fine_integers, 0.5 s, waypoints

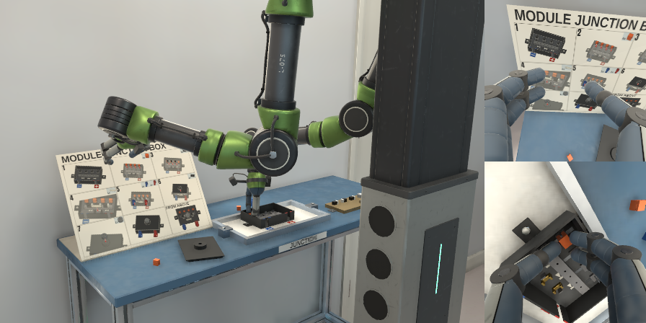R 496 -31 896, 26 -10 -96, 83 -48 28, 10, tips 0 -13 145, 12 13 146, -12 13 146. L 500 404 1143, 82 -2 -58, -3 -100 0, 45, tips 0 32 146, 12 -31 147, -12 -31 147. Base. Camera -689 899 1434, 78 -58 -24, -60 -80 0
49638,-3118,89583,25127,14659,2624,977,0,-1348,14507,1152,1336,14578,-1152,1340,14644,50017,40402,114288,27760,-362,14357,4530,0,3160,14568,1151,-3079,14659,-1152,-3079,14659,0,0,0

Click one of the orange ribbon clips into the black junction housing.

49795,-3103,89543,25127,14652,2612,0,0,-708,14427,1151,935,14557,-1151,604,14556,50020,40416,114265,27777,-370,14348,4584,0,3161,14509,1152,-3155,14651,-1151,-3155,14651,15,-3,0
